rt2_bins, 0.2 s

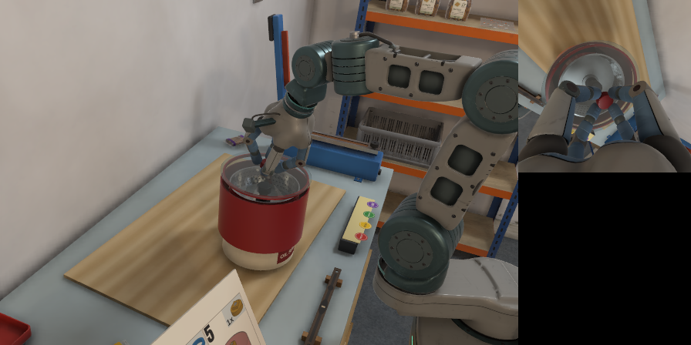R 529 -68 236, 34 -23 -91, 14 -95 29, 24, tips 0 -21 156, 22 0 157, 0 22 157, -22 0 157. Base. Camera 272 756 695, 28 -83 -49, -93 -36 9

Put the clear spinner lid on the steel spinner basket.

0 128 128 126 128 128 128 240 128 128 128 128 128 128 128 128 128 128 128 128 128 128 128
